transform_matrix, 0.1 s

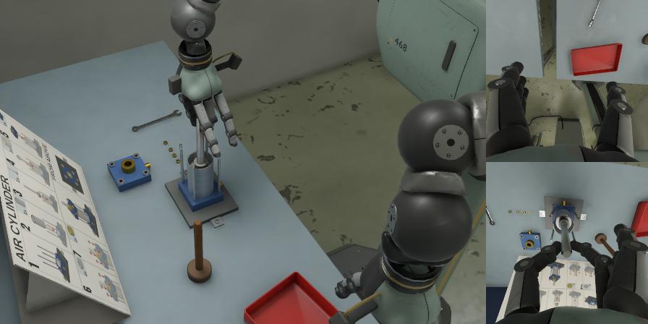R 519 -161 232, -1 5 -100, -17 98 5, 10, tips 0 -16 144, 23 78 145, 0 11 146, -23 87 141. L 537 401 340, 0 0 -100, 0 -100 0, 126, tips 0 76 145, 23 -74 147, 0 -74 147, -23 -74 147. Base. Camera 866 606 996, -35 -60 -72, -88 47 4
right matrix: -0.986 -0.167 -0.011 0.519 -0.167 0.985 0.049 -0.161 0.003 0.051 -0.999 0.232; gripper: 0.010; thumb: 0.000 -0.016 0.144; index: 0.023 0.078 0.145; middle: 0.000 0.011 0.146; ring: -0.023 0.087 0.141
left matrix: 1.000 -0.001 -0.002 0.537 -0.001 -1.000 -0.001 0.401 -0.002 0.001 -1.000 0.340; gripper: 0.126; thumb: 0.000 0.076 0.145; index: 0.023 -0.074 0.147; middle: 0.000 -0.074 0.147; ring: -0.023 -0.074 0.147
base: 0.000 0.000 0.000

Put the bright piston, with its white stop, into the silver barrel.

right matrix: -0.986 -0.167 -0.011 0.519 -0.167 0.985 0.050 -0.161 0.002 0.051 -0.999 0.227; gripper: 0.000; thumb: 0.000 0.000 0.137; index: 0.023 0.079 0.145; middle: 0.000 -0.013 0.134; ring: -0.023 0.089 0.139
left matrix: 1.000 -0.001 -0.002 0.536 -0.001 -1.000 -0.002 0.401 -0.002 0.002 -1.000 0.340
